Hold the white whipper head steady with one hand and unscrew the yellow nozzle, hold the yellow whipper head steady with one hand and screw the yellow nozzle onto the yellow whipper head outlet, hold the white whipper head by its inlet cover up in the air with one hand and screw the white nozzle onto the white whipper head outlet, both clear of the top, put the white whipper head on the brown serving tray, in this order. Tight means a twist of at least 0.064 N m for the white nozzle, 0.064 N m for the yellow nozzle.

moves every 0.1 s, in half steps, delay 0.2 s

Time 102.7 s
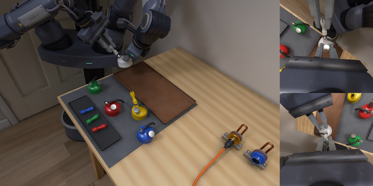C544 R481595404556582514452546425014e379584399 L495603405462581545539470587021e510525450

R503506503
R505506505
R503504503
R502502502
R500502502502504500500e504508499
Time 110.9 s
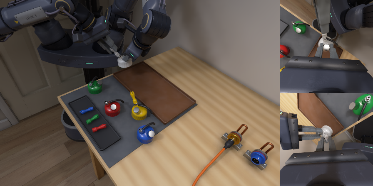C544 R482597404558580516419557514015e375578400 L495603405462581545539470587021e510525450

R498498502552570514500
R500498502562584516500
R500498502566590517500e492472508
R499498504566590517500
R500498502566590517500e494472509
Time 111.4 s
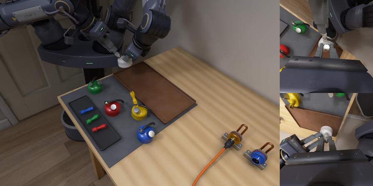C544 R482597404558579516439530574015e374573401 L495603405462581545539470587021e510525450

R500498502568592518500
R500500502566590517500
R498500502568590518500e495470513
R498498502566590517500
R500498502565590519500e498468516
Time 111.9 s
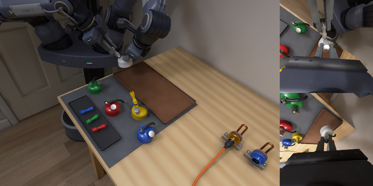C544 R482597405559579516515470594015e371565404 L495603405462581545539470587021e510525450

R499498504565590519500
R500500502566590517500
R498500502566590517500e500466518
R498498502568592518500
R500498502566592517500
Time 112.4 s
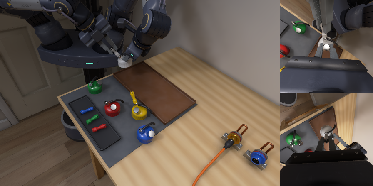C544 R482597405559579516576439522015e371555409 L495603405462581545539470587021e510525450

R500498502566590517500e507466522
R500498502566590517500
R498500502566590517500
R498500502566590517500e511468525
R500500502565592519500
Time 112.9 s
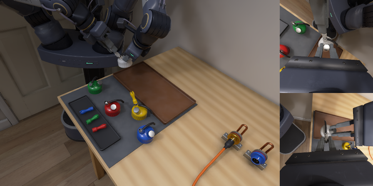C544 R482597404559579516562468429014e372546415 L495603405462581545539470587021e510525450

R500498502565592519500e515472526
R500498502558580515500
R498500502544560512500e513476524
R498498502525536508510
R499498504510516502508
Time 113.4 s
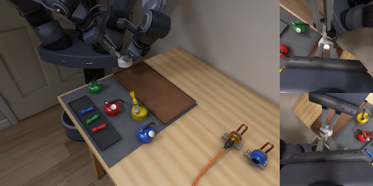C544 R482597404559579516493525403014e375538422 L495603405462581545539470587021e510525450

hold
R498500502500500500500
hold
hold
hold
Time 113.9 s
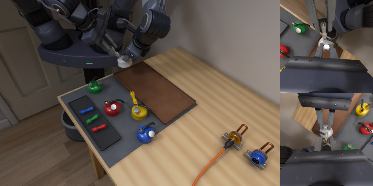C544 R482597405558580516481532407022e376535424 L494603405462581545539470587021e510525450

hold
R498498502492490498500
R498498502483476494500
R498498502461448489500
R497498503444424485500
R497498503434412483500
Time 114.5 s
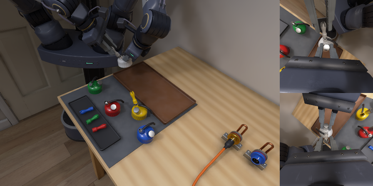C544 R482597404559579516493524403022e376536424 L495603405462581545539470587021e510525450

R498500502435410481500
R498500502435408481500
R498498502434410483500e491538469
R499498504434410483500
R500498502433408481500
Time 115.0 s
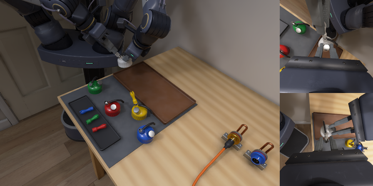C544 R482597404559579516565466432022e373542418 L494603405462581545539470587021e510525450

R498498502435410481500
R498498502434410483500e496540474
R497500503432408482500
R500498502435412481500
R498498502435408481500e501540478
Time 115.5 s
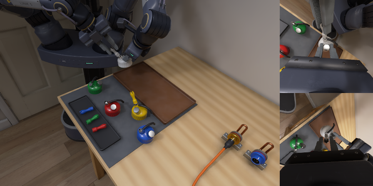C544 R482597404558580516575440527022e371552411 L494603405462581545539470587021e510525450

R498498502434410483500
R498500502432410482500e504542481
R499500504433408481500
R497500503433408481500
R498498502435410481500
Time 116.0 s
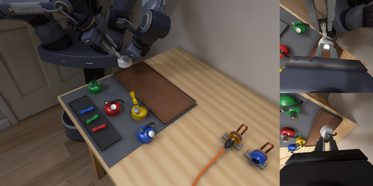C544 R482597404558580516511473596022e371562405 L495603405462581545539470587021e510525450

R498498502432410482500e509536486
R500498502432408482500
R499498504433408481500
R498498502437412481500
R498500502454436487500e506524493
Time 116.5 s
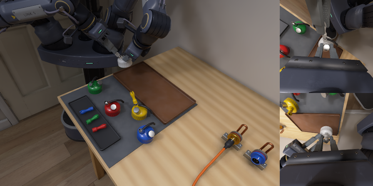C544 R482597404558580516436532570022e373571402 L494603405462581545539470587021e510525450

R500498502473464492500
R499498504487484495500
R497498503
hold
R498498502500500500478
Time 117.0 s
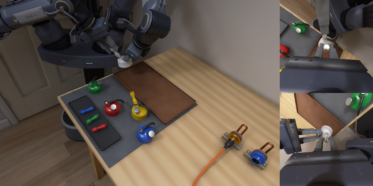C544 R482597405559579516420554526022e374576400 L495603405462581545539470587021e510525450

hold
hold
hold
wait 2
R498498502502504500500
R498498502511516505500
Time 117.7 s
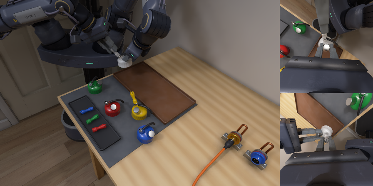C544 R482597405558580516420554526015e374576400 L494603405462581545539470587021e510525450

R498498502525534508500
R498500502542558512500e493486505
R498500502558580515500
R498500502565588519500e494474509
R497498503567590519500
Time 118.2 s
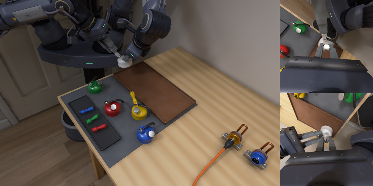C544 R482597404558580516427543553015e374573401 L495603405462581545539470587021e510525450

R499498504567592519500e495470511
R497498503565592519500
R498498502565590519500
R498498502565588519500e497470514
R500498502567592519500
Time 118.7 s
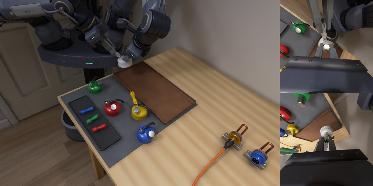C544 R482597405558580516493485599015e372565404 L494603405462581545539470587021e510525450

R500500502567592519500
R497498503565590519500e498468516
R497498503567592519500
R498500502565590519500
R500500502565590519500
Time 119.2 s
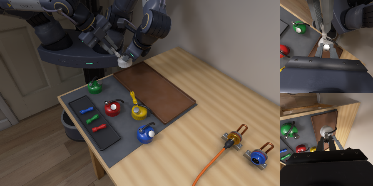C544 R482597405558580517566442548015e371556409 L495603405462581545539470587021e510525450

R498498502565590519500
R497498503565590519500e505468524
R498498502565592519500
R498500502565592519500
R500498502565590519500
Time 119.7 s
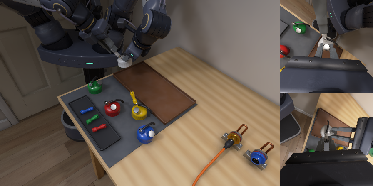C544 R482597405558579517575456450015e372546415 L494603405462581545539470587021e510525450

R497498503565588519500e511474523
R498498502567592519500
R498500502562586518500
R499500504548568513500e521466535
R499498504535548510510e523468536
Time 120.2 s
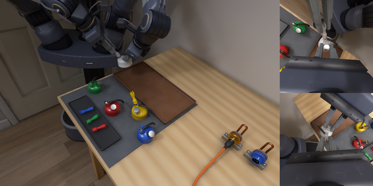C544 R482597404558579517509514401015e375538422 L494603405462581545539470587021e510525450

R498498502517526506508
hold
hold
hold
R500498502500500500500
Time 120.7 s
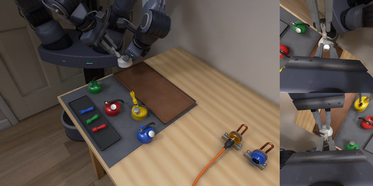C544 R482597405559580516471539413015e379532428 L495603405462581545539470587021e510525450

hold
hold
hold
hold
R497498503490488498500e503496503
R497498503479472493500e503496505
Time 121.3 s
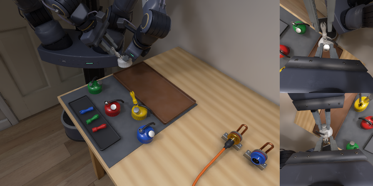C544 R482597404558580516471539413023e379532428 L494603405462581545539470587021e510525450

R497498503461446489500
R498500502444424485500
R498500502435410481500
R498500502433408481500
R498498502435410481500
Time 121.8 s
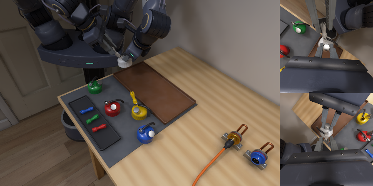C544 R482597405558580516507515401023e379532427 L495603405462581545539470587021e510525450

R498498502435410481500e483532467
R498498502435410481500
R498500502435410481500
R499498504433410481500
R497498503434412483500e490536471
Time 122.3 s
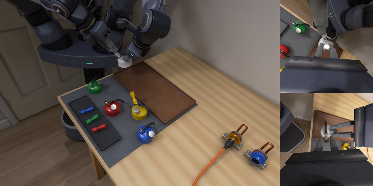C544 R482597404559579517573457447023e374540420 L494603405462581545539470587021e510525450

R497498503432410482500
R498500500435410481500
R498500502433408481500
R500498502433408481500
R499498504434410483500e499540475
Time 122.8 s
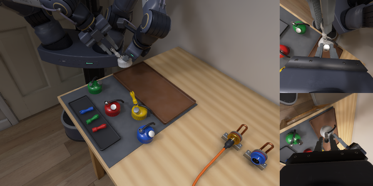C544 R482597405558580516568441545023e372548413 L494603405462581545539470587021e510525450

R498498502434410483500
R498500502435410481500
R499500504435412481500
R499500504435412481500e503542480
R498498502433410481500
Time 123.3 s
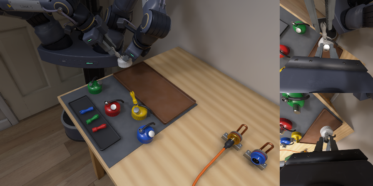C544 R482597404558580517494484598023e371558407 L494603405462581545539470587021e510525450

R498498502433408481500
R498498502435412481500
R498498502452434487500e507528489
R498498502471460491500
R499498504484482496500
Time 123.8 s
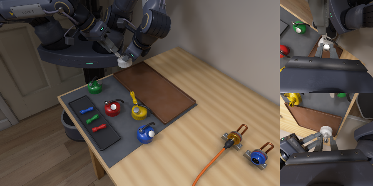C544 R482597405559579516428542556023e372567403 L494603405462581545539470587021e510525450

R499500504494494499500
hold
R498500502502500500477
R498498502
hold
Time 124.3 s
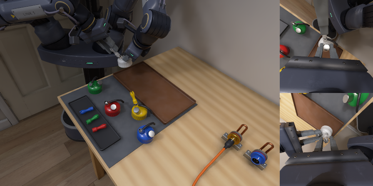C544 R482597405558580516421551535023e372570402 L495603405462581545539470587021e510525450

hold
hold
hold
R498498502500504500500
R498498502510516502500
R498498502525534506500
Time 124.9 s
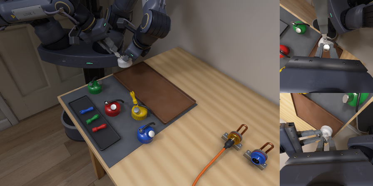C544 R482597405558580517421550535014e373570402 L494603405462581545539470587021e510525450

R498498502544560512500e496482507
R498498502558578517500
R498498502563588519500
R498498502563590519500e494466515
R497498503565592519500
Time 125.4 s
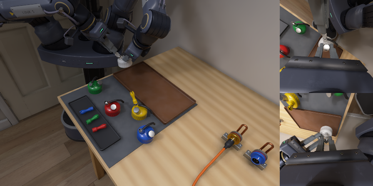C544 R482597405558580517441527576014e372566404 L494603405462581545539470587021e510525450

R497498503565590519500
R498498502565590519500
R498498502565590519500e500466518
R498498502567592519500
R498500502567592519500
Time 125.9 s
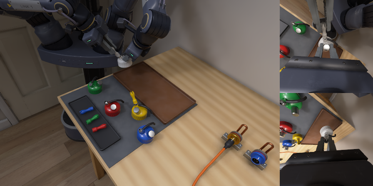C544 R482597405558580517517468593014e371555409 L494603405462581545539470587021e510525450

R497500503565590519500
R497498503565590519500e507468524
R497498503565590519500
R498498502567592519500
R498498502565590519500
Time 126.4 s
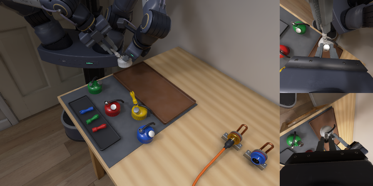C544 R482597405559579517577439520014e372546415 L494603405462581545539470587021e510525450

R498498502567590519500e513472524
R497500503565590519500
R498500502565588519500
R497498503565588519500
R498498502567590519500e517478524
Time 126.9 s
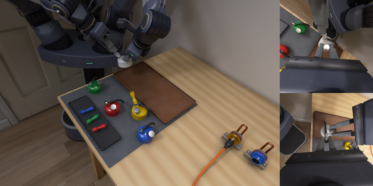C544 R482597405559579516560470426014e375538422 L494603405462581545539470587021e510525450

R497498503565588519500
R498498502563588519500
R497498503550570515500
R497498503537550510510e518484520
R498500502519526506508
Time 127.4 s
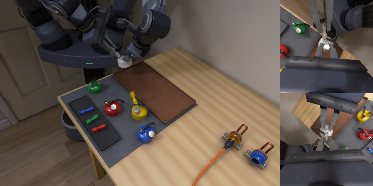C544 R482597405559579516487530405014e380531429 L494603405462581545539470587021e510525450

R498498502
hold
hold
hold
hold
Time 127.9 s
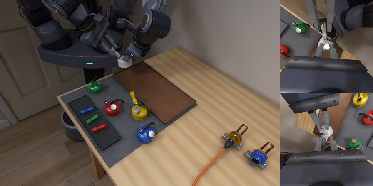C544 R482597405558579516464544418022e382529432 L495603405462581545539470587021e510525450

hold
R498500502491488496500
R498500502479472493500
R498498502461446489500
R499498504444422485500
R498498502435412481500
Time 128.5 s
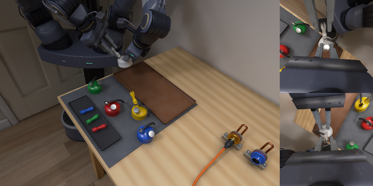C544 R482597405559579516477536409022e381529431 L494603405462581545539470587021e510525450

R498500502435412481500
R498498502433408481500
R499498504435410481500e483530467
R498498502435410481500
R498500502433410481500
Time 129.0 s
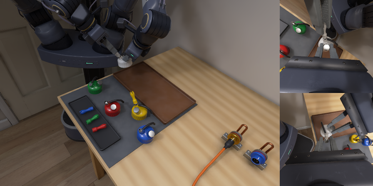C544 R482597405558579517554477419022e378534425 L494603405462581545539470587021e510525450

R498500502433408481500
R497498503433408481500
R498498502435410481500e488536471
R499500504432410482500
R498500502433410481500
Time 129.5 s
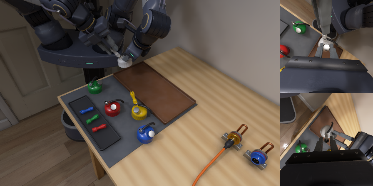C544 R482597405559579517579440507022e373542418 L495603405462581545539470587021e510525450

R500498502435410481500e492540472
R498498502433410481500
R500498502433412481500
R497498503432410482500e499540477
R498500502432410482500
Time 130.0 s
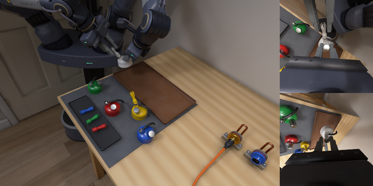C544 R482597405559579516528461588022e371551411 L494603405462581545539470587021e510525450

R498500502433410481500
R500498502435410481500
R500498502434410483500e504542481
R500498502436416483500
R498500502452436487500
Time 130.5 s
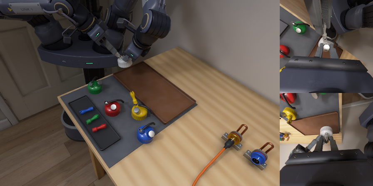C544 R482597404559579516448522583022e371561406 L494603405462581545539470587021e510525450

R498500502469458491500
R498498502485480494500
hold
hold
R499498504500502500478
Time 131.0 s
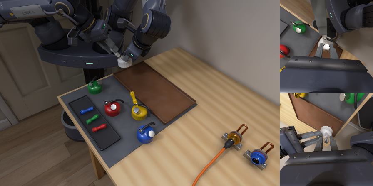C544 R482597404559579516424548543022e372567403 L494603405462581545539470587021e510525450

hold
hold
R498500502
hold
hold
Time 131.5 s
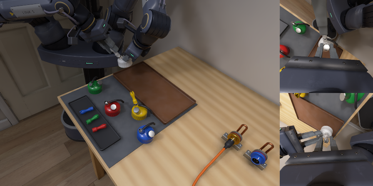C544 R483597405559579515424548544020e372567403 L494603405462581545539470587021e510525450

R498498502502502500500
R498498502512516503500
R498500502525534508500
R498500502544558512500e498482508
R498498502558576515500
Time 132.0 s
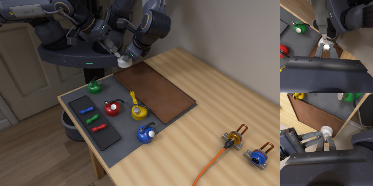C544 R482597404559579516427544553014e371566403 L494603405462581545539470587021e510525450

R498498502563586519500
R497498503567590519500e500464516
R497498503567592519500
R498500502567592519500
R498500502567590519500e504466519
